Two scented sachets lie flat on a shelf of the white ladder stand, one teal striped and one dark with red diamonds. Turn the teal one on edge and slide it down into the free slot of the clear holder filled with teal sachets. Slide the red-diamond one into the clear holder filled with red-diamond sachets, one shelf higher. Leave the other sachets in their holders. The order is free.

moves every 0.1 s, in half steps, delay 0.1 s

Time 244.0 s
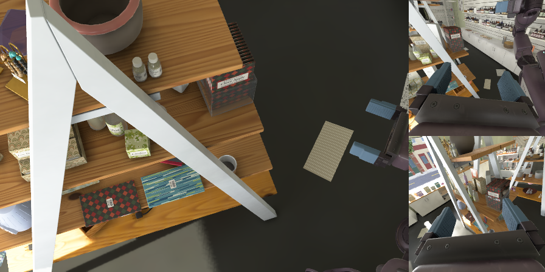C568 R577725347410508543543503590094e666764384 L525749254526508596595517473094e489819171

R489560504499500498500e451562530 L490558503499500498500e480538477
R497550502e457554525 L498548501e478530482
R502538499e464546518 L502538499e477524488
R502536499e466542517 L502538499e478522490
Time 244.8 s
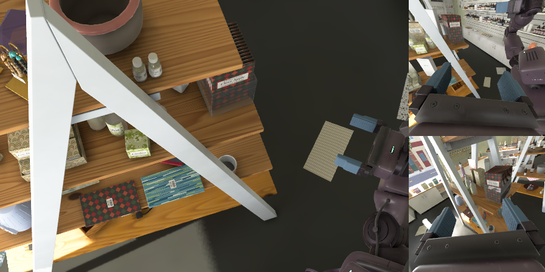C568 R575745348410510543543503590094e648786393 L524769255526508596595516473094e480831164

R514516492502500503500e487526501 L512514493502502503500e488494479
R514502492502500503500 L512500493502502503500e498486480
hold
R503496498 L503498498
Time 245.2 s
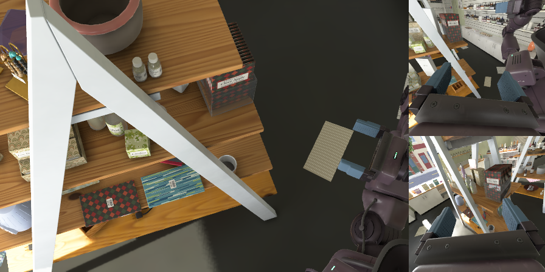C568 R577748346410507543543503590094e645791394 L526771254526508596594518473094e478830159

L498504504500500500500
R493506504
R493502504499498498460 L498502501
R484494516495496496460
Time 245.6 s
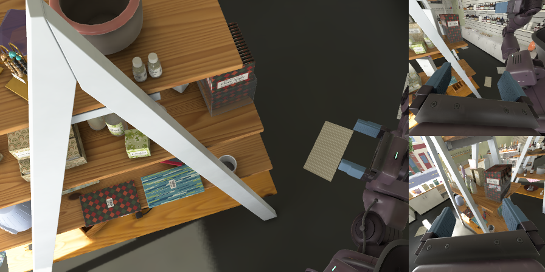C568 R577748346410508543543503590094e646791394 L526771254526508596594519473094e478830159

R464494534491492489460
R447504556488488484500
R441518570486488483460
R446534579487490485460
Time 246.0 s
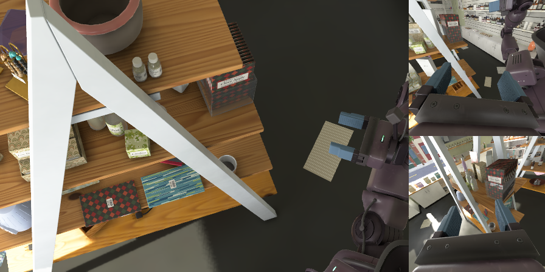C568 R569748355408519536537505593061e643794396 L526771254526508596594519473094e478830159

R453550582488494486460
R459564581490496490460
R466572577491498492500
R471578574493500492500
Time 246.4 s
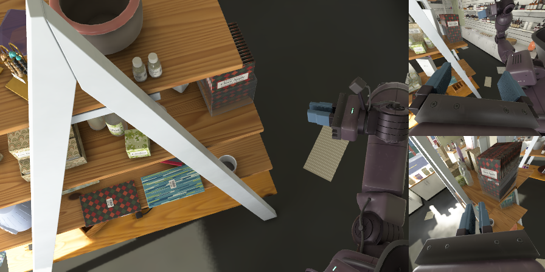C568 R559759372409530529533510594003e633809403 L526771254526508596594519473094e478830159

R475582569494502494500
R477586564494502494500
R477588561495502496500
R478590559495504496500
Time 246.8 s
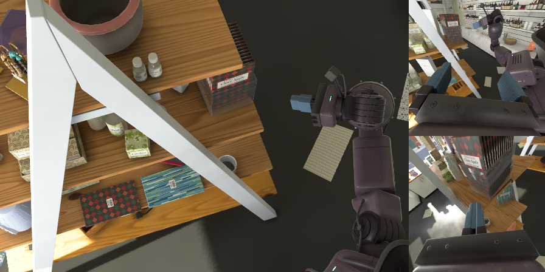C568 R553777386411535528534513593000e624832406 L526771254526508596594519473094e478830159

R479592556495506496500
R478594554
R478596550498506497500
R476598546496506498500e506586467
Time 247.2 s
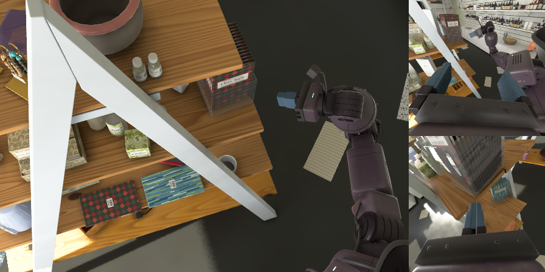C568 R548797398412538529537515592000e623854403 L526771254526508596594519473094e478830159

R473598541496506498500e507580464
R469600538497508495500e510572465
R465600536497508495500e511562466
R462598531497508495500e508558466
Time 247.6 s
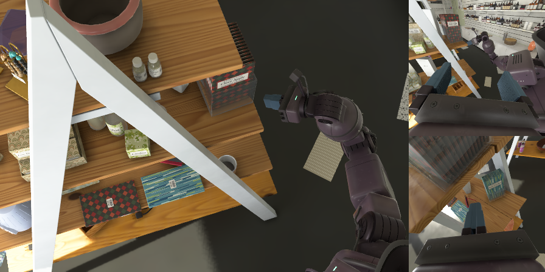C568 R542818407415541533542516589000e625872395 L526771254526508596594519473094e478830159

R459598525497508495500e506552467
R455598521499508494500e501546469
R451598519499508494500e493540472
R448596518501510493500e488536475
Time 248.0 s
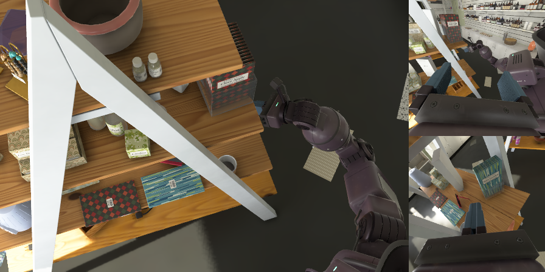C568 R533840412419545537548515586000e626883388 L526771254526508596594519473094e478830159

R446592515500510491500e499512489
R442590512500510491500e496502498
R442590512501510490500e478510494
R439592510501512490500e460522486
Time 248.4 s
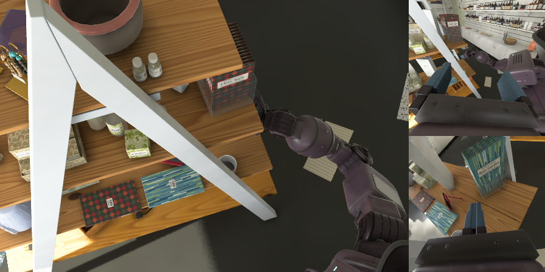C568 R520859415425550543555512583000e625887385 L526771254526508596594519473094e479830159

R435588512500512488500e452524484
R435584512501512490500e445522481
R438582512503512489500e445520481
R442580512503510489500e445516481
